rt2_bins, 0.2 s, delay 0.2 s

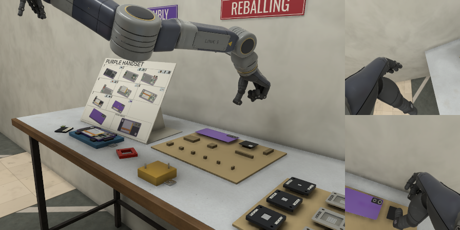R 471 -656 147, 15 16 -98, 87 -49 5, 32, tips 16 15 109, 15 80 109, 6 43 74, -10 40 66, -22 39 59. L 493 277 446, 0 0 -100, -100 0 0, 96, tips 15 12 123, 21 -106 124, 4 -106 125, -13 -107 122, -28 -104 102. Base. Camera -424 -785 335, 89 38 -25, 40 -92 1

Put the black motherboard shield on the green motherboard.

0 132 161 117 150 113 119 170 128 128 128 128 128 128 128 128 128 128 128 128 128 128 128 128 128 128 128 128 128 0 128 128 128 128 128 128 128 128 128 128 128 128 128 128 128 128 128 128
